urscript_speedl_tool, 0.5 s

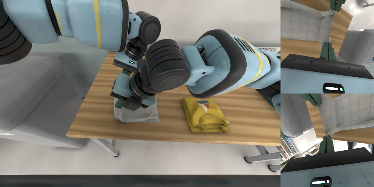R -70 275 184, -56 81 14, 82 57 1, 2. L -76 277 289, -43 88 -19, -90 -44 -1, 2. Base. Head 0 50. Camera 407, 0 76 64, 100 0 0

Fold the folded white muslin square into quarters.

speedl(in_tool([-0.008, -0.061, 0.041, 0.00, 0.00, 0.00]), a=5) # right
rq_move(254) # right
speedl(in_tool([-0.002, 0.066, 0.034, 0.00, 0.00, 0.00]), a=5) # left
rq_move(254) # left
set_base([0.003, -0.072, -0.004])
set_head([0.00, 0.00])
